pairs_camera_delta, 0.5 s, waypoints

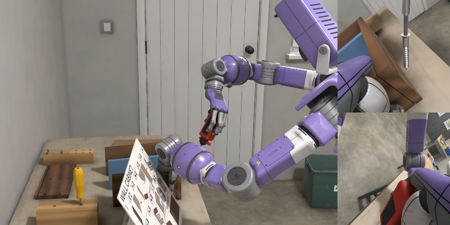R 155 59 1628, -29 94 20, 34 29 -89, 33, tips 0 22 122, 24 65 125, 6 74 126, -14 66 121. L 4 279 1660, 1 97 24, 13 24 -96, 10, tips 16 -32 124, 20 -57 124, 4 -56 124, -12 -55 121. Base. Camera 791, -1 -96 -29

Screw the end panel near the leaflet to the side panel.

R: position x=+3 y=+4 z=+0 rotation rx=+0.5 ry=-2.0 rz=+4.3 grip=-15 thumb thumb_x=+15 thumb_y=+50 thumb_z=-23 index index_x=-4 index_y=-27 index_z=-12 middle middle_x=-1 middle_y=-20 middle_z=-7 ring ring_x=+4 ring_y=-8 ring_z=-2 | L: position x=+3 y=+18 z=+1 rotation rx=-0.6 ry=+0.2 rz=-0.4 grip=-10 thumb thumb_x=+1 thumb_y=-25 thumb_z=-10 index index_x=+0 index_y=+13 index_z=-5 middle middle_x=+0 middle_y=+6 middle_z=-2 ring ring_x=+0 ring_y=+3 ring_z=-1 | base forward=+0 left=+0 turn_left=+0.0
